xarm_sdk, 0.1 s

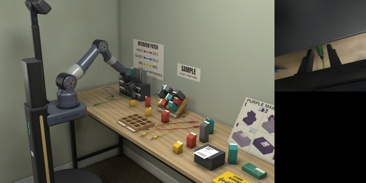R 672 60 42, 33 1 -94, -1 -100 -1, 34. Base. Camera -781 -1901 884, 58 75 -31, 79 -61 -1
arm.set_servo_cartesian([671.6, 60.4, 42.1, -179.4, -19.1, -0.8])
arm.set_gripper_position(260)
base.move(0.0, 0.0, 0.0)

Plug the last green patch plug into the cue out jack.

arm.set_servo_cartesian([664.7, 61.3, 62.1, -179.5, -19.1, 0.0])
arm.set_gripper_position(306)
base.move(0.2, 0.0, 0.0)
